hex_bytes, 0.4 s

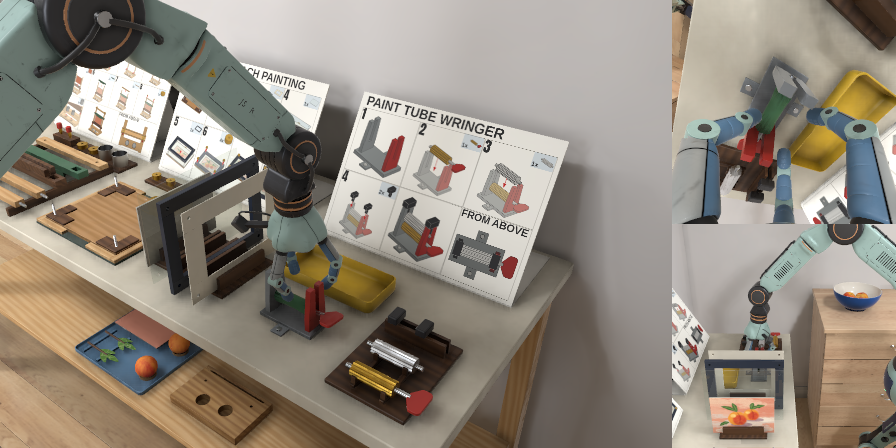R -53 623 840, 6 99 8, 59 -10 80, 59, tips 0 -37 146, 33 19 147, -32 18 147. Base. Camera 697, 0 52 85, 100 0 0

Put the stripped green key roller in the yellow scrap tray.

7FF7FD824800800800967800800800800800800800800800800800800
